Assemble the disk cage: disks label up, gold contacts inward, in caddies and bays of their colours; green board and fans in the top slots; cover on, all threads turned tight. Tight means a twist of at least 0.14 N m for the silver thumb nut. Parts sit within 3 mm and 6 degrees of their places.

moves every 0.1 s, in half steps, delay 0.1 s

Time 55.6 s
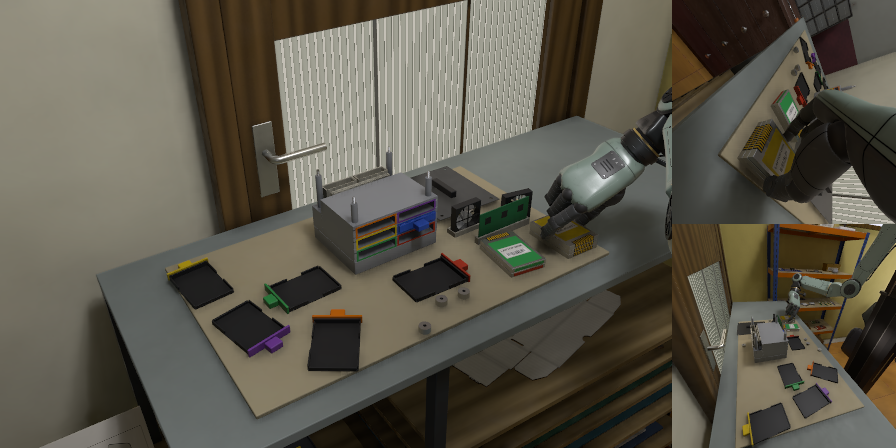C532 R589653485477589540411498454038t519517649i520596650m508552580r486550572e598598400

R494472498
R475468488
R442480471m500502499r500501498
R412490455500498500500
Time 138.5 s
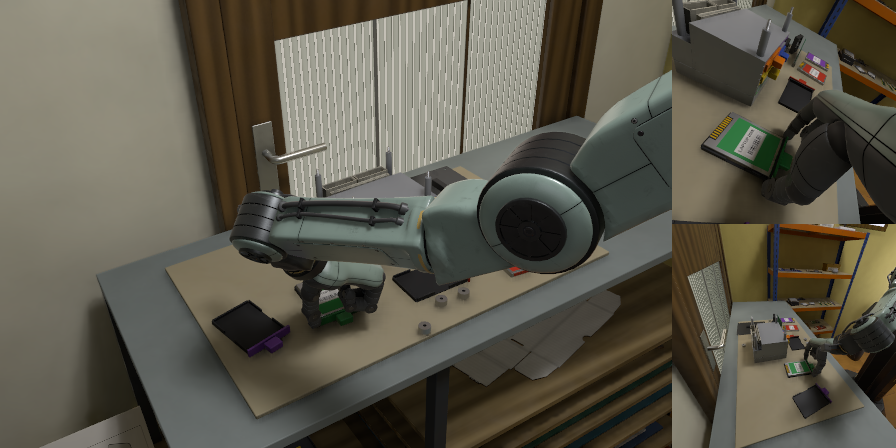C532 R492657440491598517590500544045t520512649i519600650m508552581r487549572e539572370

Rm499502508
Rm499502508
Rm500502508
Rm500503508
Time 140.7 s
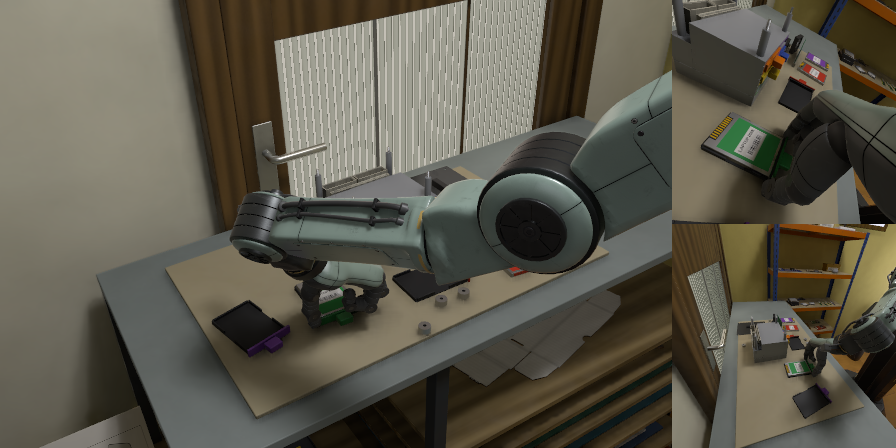C532 R492657440491598517590500544051t520512649i519600650m506564623r487549572e539572370

Rm501493501
Rm501493500
Rm501493500
Rm500493500
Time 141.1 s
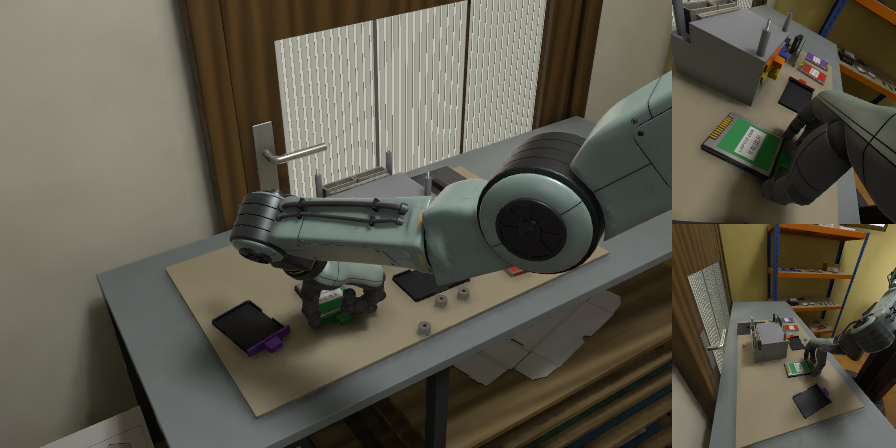C532 R492657440491598517590500544047t520512649i519600650m506556624r487549572e539572370

hold
hold
hold
Rm500500504
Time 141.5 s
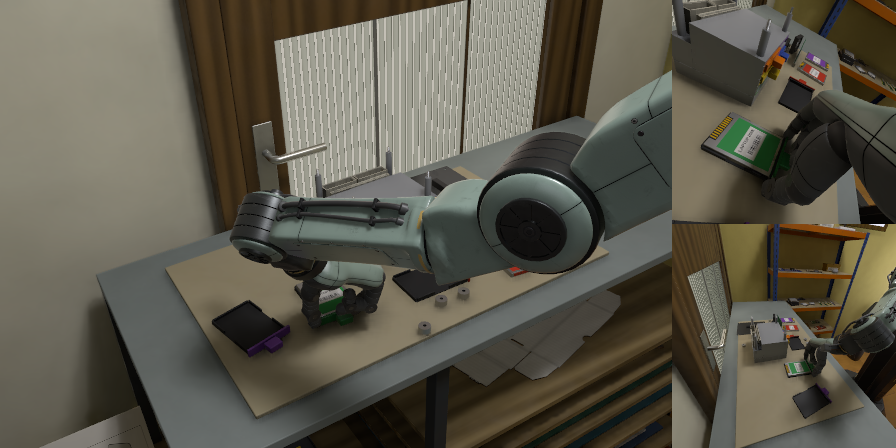C532 R492657440491598517590500544043t520512649i519600650m507549624r487549572e539572370

hold
Rm500501504
Rm500501504
Rm500501504
Rm500501504
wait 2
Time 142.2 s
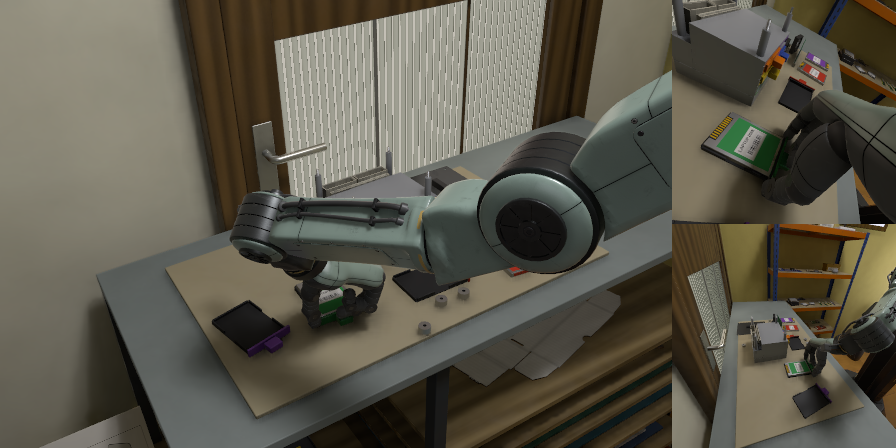C532 R492657440491598517590500544044t520512649i519600650m507551632r487549572e539572370

hold
Rm500502504
hold
Rm500502504
Rm500502503
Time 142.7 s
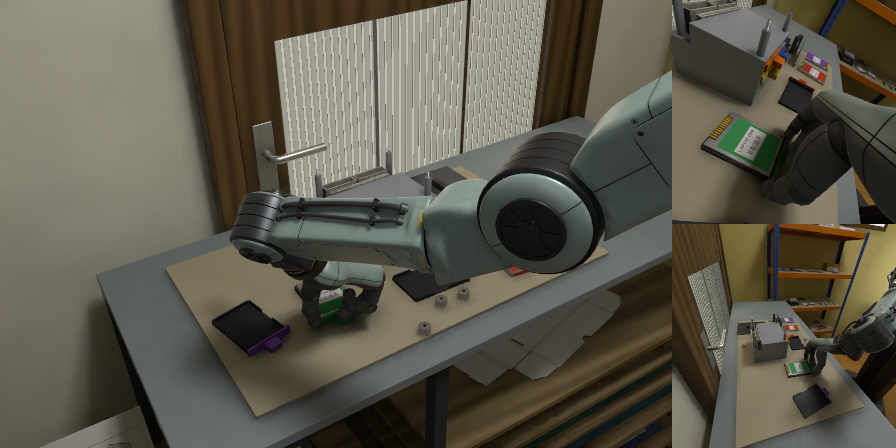C532 R492657440491598517590500544045t520512649i519600650m506552636r487549572e539572370

hold
Rm499504505
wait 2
Rm500503502
Rm500505503
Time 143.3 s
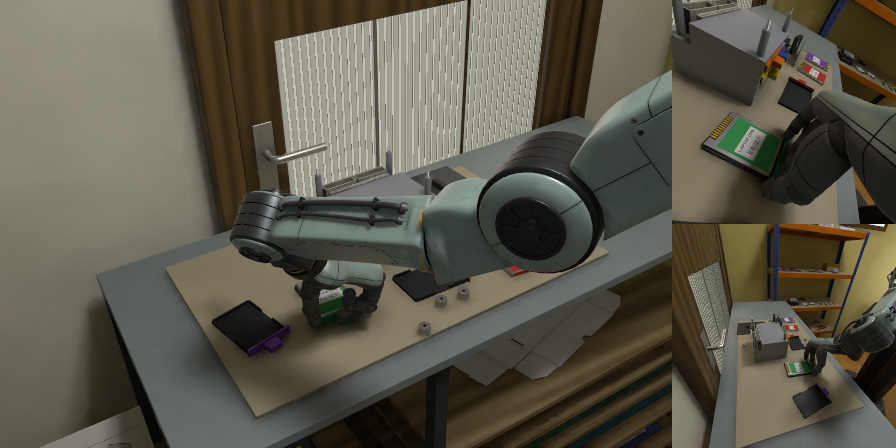C532 R492657440491598517590500544045t520512649i519600650m506552638r487549572e539572371

Rm500506504
Rm501508505
R503502499m501509506
R503486499m500509507
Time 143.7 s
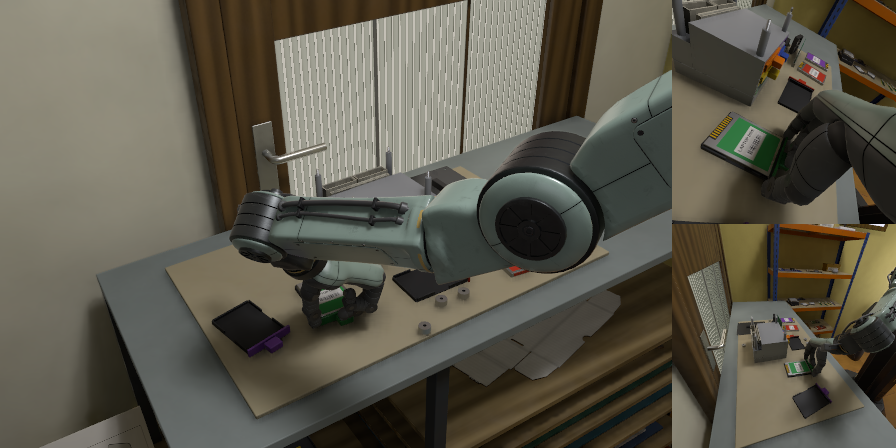C532 R492657440491598517590500544045t520512649i519600650m507553638r487549572e539572371

R503470497
R511460489500498500500m499498499
R520456476498498499500m500496497
R539468466499498497500m500494495
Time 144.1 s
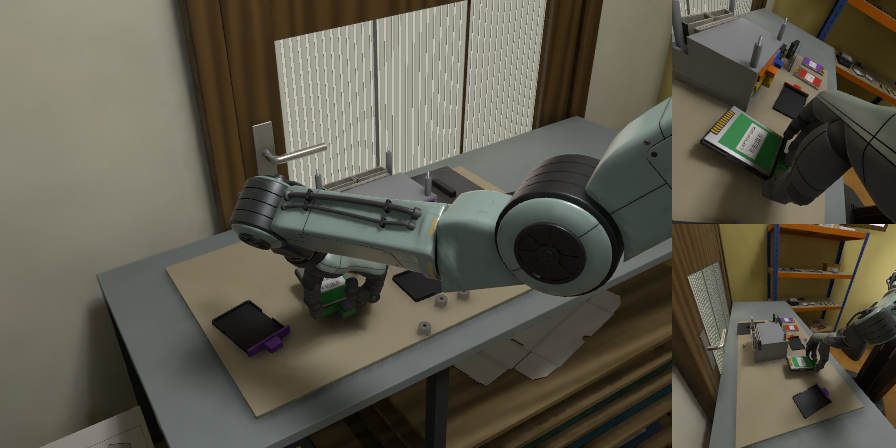C532 R493650438491598516589500545046t519512649i519600650m506555640r487549572e543577368

R559488463497496497500
R573504466495494496500m500499500
R581506497495494496500m501507505
R582506532497496497500
